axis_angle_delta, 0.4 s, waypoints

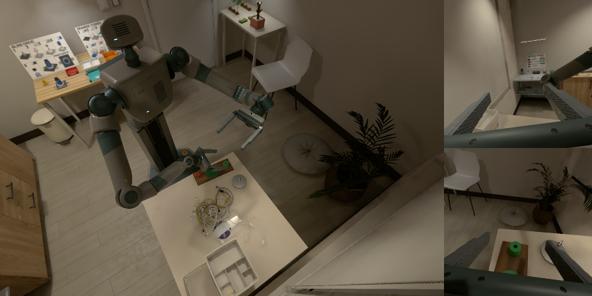R 490 98 135, 32 76 -56, 92 -38 0, 128. L 622 34 538, -3 -99 -10, -100 3 3, 128. Base. Camera 956 -408 1290, -37 42 -83, 77 64 -2

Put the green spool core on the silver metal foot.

right position: 0.1 0.5 -2.2; rotation: 0.27 0.16 0.95 0.2; gripper: 8.8
left position: 0.0 -0.1 0.0
base: 0.0 0.0 0.0
